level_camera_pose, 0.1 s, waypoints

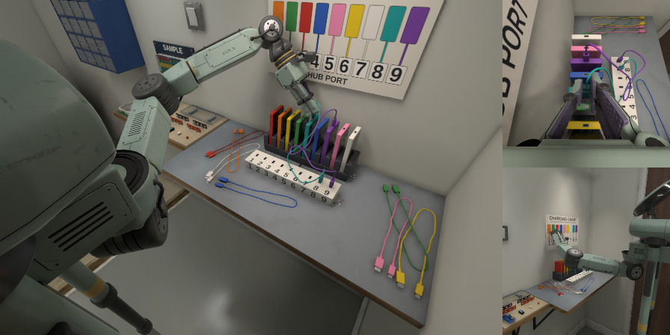R 174 339 648, 53 76 -38, -59 1 -81, 12. Base. Camera 534, -3 66 75, 100 4 0
R544585412553576462441501419012 B500500500

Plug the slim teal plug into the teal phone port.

R543586412552577462440501420003
